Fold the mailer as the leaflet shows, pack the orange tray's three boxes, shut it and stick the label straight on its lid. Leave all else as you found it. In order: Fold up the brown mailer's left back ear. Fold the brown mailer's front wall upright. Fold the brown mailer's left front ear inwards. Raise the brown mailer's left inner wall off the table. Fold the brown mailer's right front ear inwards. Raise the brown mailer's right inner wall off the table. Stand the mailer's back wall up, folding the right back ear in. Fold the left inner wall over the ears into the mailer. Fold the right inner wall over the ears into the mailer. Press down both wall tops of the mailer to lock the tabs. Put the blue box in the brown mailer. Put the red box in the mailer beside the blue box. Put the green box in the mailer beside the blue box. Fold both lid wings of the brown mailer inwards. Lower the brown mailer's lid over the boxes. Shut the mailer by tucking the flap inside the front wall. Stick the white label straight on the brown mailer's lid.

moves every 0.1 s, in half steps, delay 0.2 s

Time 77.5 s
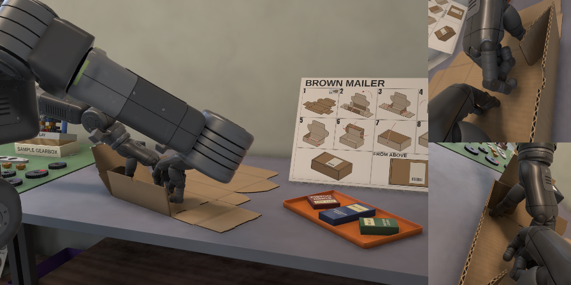C513 R468602548481598506445485582028t517517607i516577608m506544574r490540566l479539559e498548452 L451604568503600500400503509096t515513622i521398625m504391624r487393622l472396602e354534594

R539472464500514498500t499500500 Lt500497501i500498499
R517434471503502497500e523462460
R506412475505492495500 Lt500495502i500499500
R511420470507486497500 Lt501493502m500504501
R532450460507480495500
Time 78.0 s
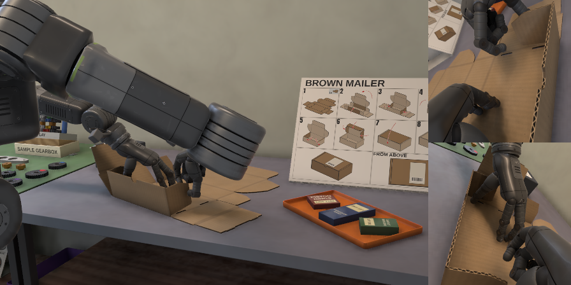C513 R478594542484598510455484588028t516517607i516577608m506544574r490540566l479539559e501543441 L451603568503600500400503509096t515514622i521398625m504391624r487393622l472396602e354534594

R556478451509472496500 Lt500495502
R570502446508470494500 Lt500496502i500499500
R574516445505472495500 Lt500497502m500504502
R572530445501478494500
R568540446499486494500 Lt501497501i500498499
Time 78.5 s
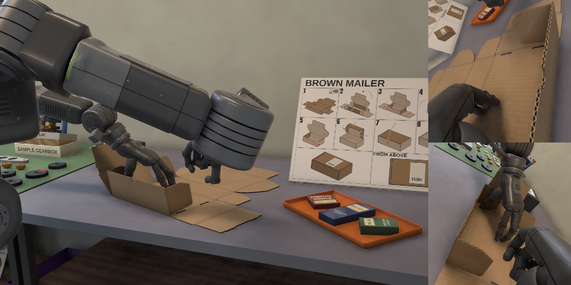C513 R489586530486598513438481576028t516517607i516577608m506544574r490540566l479539559e504537433 L451604568503600500400503509096t515514622i521396625m504391624r487393622l472396602e354534594

R563550447496492491500 Lm500503501
R561556450492496490500e498498489
R545544465e501496496
R520522482495500497500e500498498
hold
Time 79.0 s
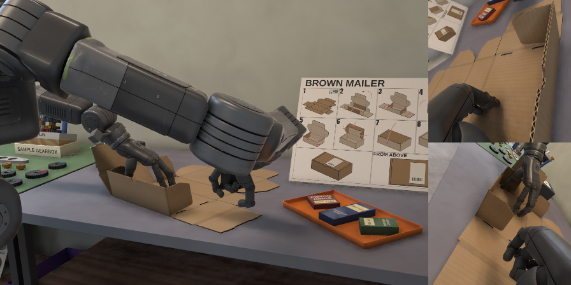C513 R506597517490599510430486570028t516517607i516577608m506544574r490540566l479539559e503538428 L451603568503600500400503509096t515514622i521398625m504391624r487393622l472396602e354534594

hold
R499498504
hold
R499506504498500498500
R497530503495500495500
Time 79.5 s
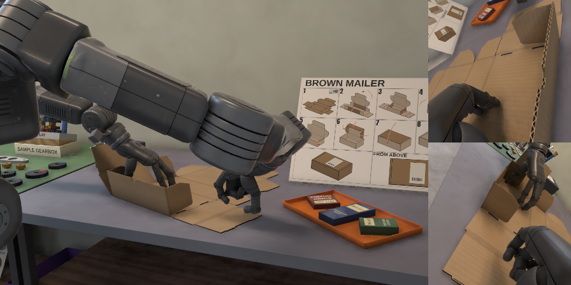C513 R507599516491599508430488570028t516517607i516577608m506544574r490540566l479539559e503538428 L451603568503600500400503509096t515514622i521398625m504391624r487393622l472396602e354534594

R495548505494500492500
R493546505 Lt500494502i500498499m500504501
R495530503 Lt500493502
R494514507
R491504510
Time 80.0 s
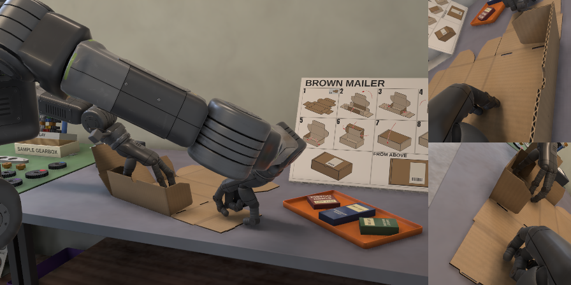C513 R507607516495600505430492571028t516517607i516577608m506544574r490540566l479539559e502540430 L451603568503600500400503509096t515514622i521398625m504391624r487393622l472396602e354534594

R487502511
R490498510505500507500 Lt501492503i500499500
R492490506515500516500
R498484502523500524500t501500500
R498478502528500529500
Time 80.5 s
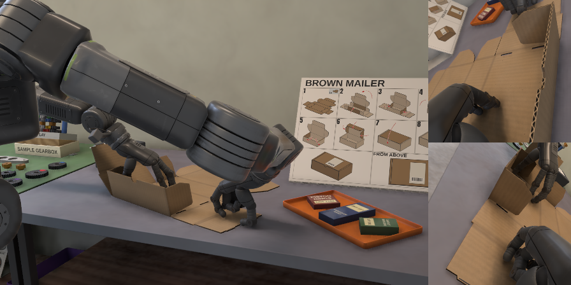C513 R505607518493599507430490571029t516516607i516577608m506544574r490540566l479539559e502541431 L451603568503600500400503509096t514514622i521398625m504391624r487393622l472396602e354534594

R497474503530500529500 Lt501493502
R495466505530500529500e491514496 Lt501494502i500499500
R490462508527498527500t500502499
R484456515520498521500t500503499
R476454523513498515500 Lt501494502
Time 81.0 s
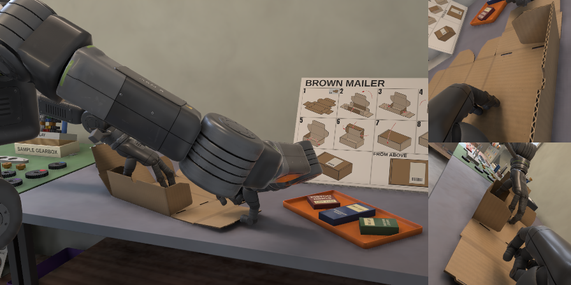C513 R505601518471591529436459565031t516515607i516577608m506544574r490540566l479539559e499545429 L451603568503600500400503509096t514514622i521397625m504391624r487393622l472396602e354534594

R469454530508500508500t500504499 Lt501494502
R466464531503500503500 Lt501494502i501498499
R469480530498500500500t499503499 Lt502494502
R481498518493498496500
R503520497488498491500
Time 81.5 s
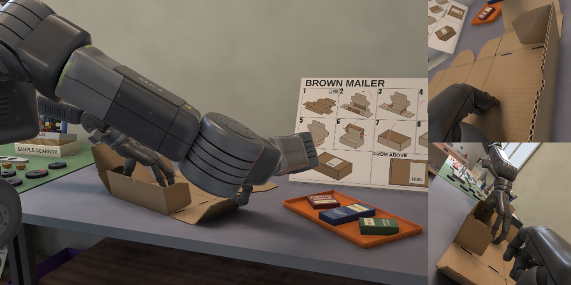C513 R500590523465586536439450561027t516518606i516577608m506544574r490540566l479539559e499545428 L451604568503600500400503509096t513515622i520399626m503392624r487393622l472396602e354534594

R524542475485500486500t499499501 Lt502492503
R535562465483500484500t499498501 Li500498500
R532568468483500484500
R518558484482500481500t500498500e504496509 Lt502493502
R502540498483500484500e506494510 Lt502494502i501498500
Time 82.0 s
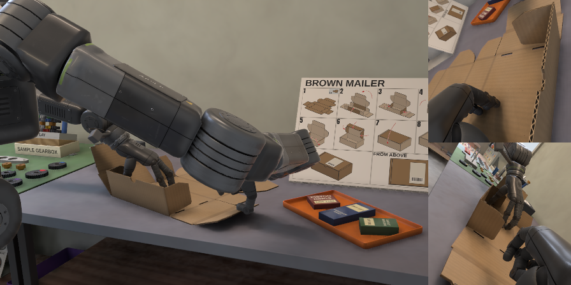C513 R505598519474593526435463566027t515518606i516577608m506544574r490540566l479539559e500543428 L451604568503600500400503509096t513515622i520398625m503392624r487393622l472396602e354534594

R489518512e506496512 Lt502495502
R484502515502500500500 Lm501503502
R486478515514500511500 Lt502493503
R489460512522500521500
R491452510525500526500 Lt501494502
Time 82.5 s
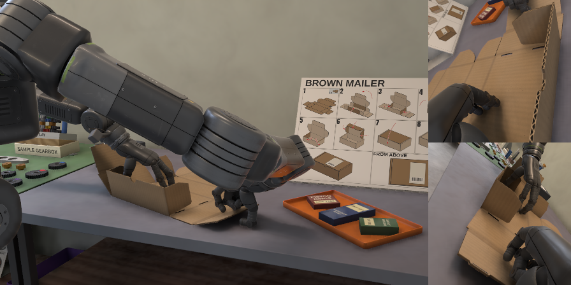C513 R504605519481596520432473568028t516517607i516577608m506544574r490540566l479539559e500543430 L451603568503600500400503509096t514515622i521397625m504392624r487393622l472396602e354534594

R489444514523500524500 Lt501495502
R478428526515500516500 L494516499499500504500t501496502
R465410537508500508500t501500500 Li500498499
R452404551e516474504 Lm500502501
R442410559500500500500
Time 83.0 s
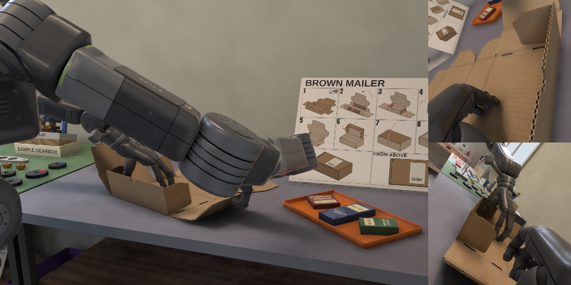C513 R499589524465587535439450562029t516517607i516577608m506544574r490540566l479539559e500544428 L451603568504600500400503509096t514515622i521398625m504392625r487393622l472396602e354534594

R431426570495500495500 Lt502494502
R423446577490500490500 Lt502493503i500498500
R418468582485500484500 L494516499t502492503m501503501
R417486584480500481500e515478586
R420506582476500478500t500501500e510476599 Lt502494502i500499500m501502501
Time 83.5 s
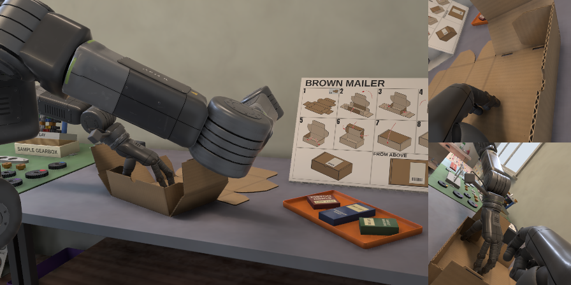C513 R484573539469590532437456564029t516517607i516577608m506544574r490540566l479539559e503540434 L451603568504600500400504509096t513515622i521397625m503392625r487393622l472396602e354534594

R427522576475500476500t499501500e501478603 Lt502495502i500499500
R439534562475500476500e492482597 Li500499500
R452534549479500477500 Lt501496502
R471524528485500484500 Lm500502501
R494502507494502492500
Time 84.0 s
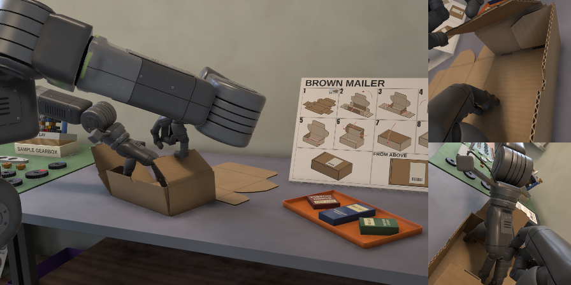C513 R467577556487598512430482570028t516517607i516577608m506544574r490540566l479539559e504535457 L451603568503600500400503509096t514515622i521396625m504392624r487393622l472396602e354534594

R519466482t500499500 Li500499500
R535434465502500500500
R545418455
R540426460502500502500 Lt501493502i500501500m500503501
R524456475502500502500 Lt501489503i500504501m500504501
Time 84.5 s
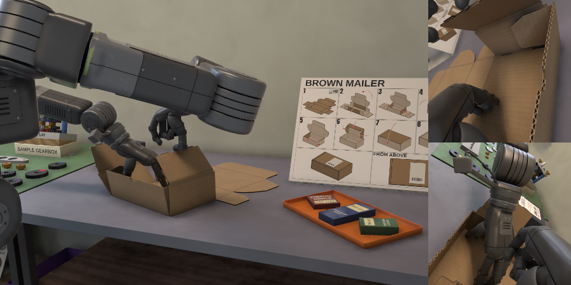C513 R471569553492599508430489570029t516517607i516577608m506544574r490540566l479539559e506529458 L451603568503600500400503509096t514515622i521395624m504392624r487393622l472396602e354534594

Lt502487504
Lt502489504
Lt502492503i500500501m501504502
Lt502494502i500499500
R500498500 Lt501495502m501503502
